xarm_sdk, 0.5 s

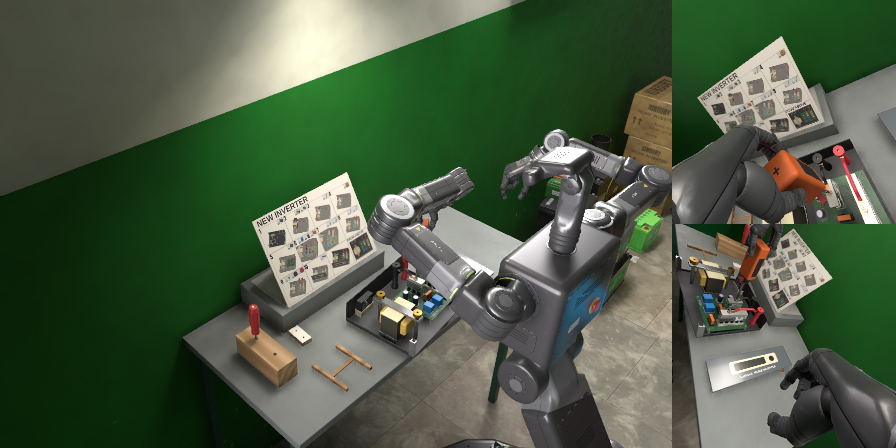R 355 -430 272, 0 0 -100, 74 67 0, 19, tips 15 23 124, 15 71 125, 6 43 74, -10 40 66, -22 39 59. L 440 -55 283, -1 -2 -100, -94 -33 2, 35, tips 22 -20 124, 23 -71 125, 5 -68 124, -10 -42 56, -22 -42 50. Base. Camera -476 1190 1375, 59 -57 -57, -70 -71 -1
right.set_servo_cartesian([354.5, -430.1, 272.0, 179.8, -0.1, 132.0])
right.set_gripper_position(167)
right.move_thumb(14.9, 23.1, 124.2)
right.move_index(15.3, 70.7, 125.2)
right.move_middle(6.4, 43.3, 74.0)
right.move_ring(-9.8, 40.0, 65.9)
right.move_little(-21.6, 38.9, 59.4)
left.set_servo_cartesian([440.1, -54.8, 283.3, 179.0, -0.8, -70.6])
left.set_gripper_position(307)
left.move_thumb(22.1, -20.3, 124.4)
left.move_index(22.7, -71.4, 125.2)
left.move_middle(5.4, -68.4, 124.4)
left.move_ring(-9.9, -42.4, 55.9)
left.move_little(-21.8, -41.8, 50.4)
base.move(0.0, 0.0, 0.0)

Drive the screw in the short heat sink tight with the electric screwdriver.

right.set_servo_cartesian([355.7, -430.3, 271.5, 179.9, -0.1, 132.0])
right.set_gripper_position(166)
right.move_thumb(14.4, 22.8, 124.2)
right.move_index(15.5, 70.5, 125.2)
right.move_middle(6.3, 43.6, 73.6)
right.move_ring(-9.8, 40.1, 66.1)
right.move_little(-21.0, 39.6, 58.6)
left.set_servo_cartesian([441.3, -54.9, 283.5, 179.1, -0.8, -70.6])
left.set_gripper_position(166)
left.move_thumb(16.4, -66.4, 103.1)
left.move_index(20.9, -45.5, 117.2)
left.move_middle(5.4, -50.4, 117.3)
left.move_ring(-9.9, -43.3, 55.9)
left.move_little(-21.3, -41.4, 50.7)
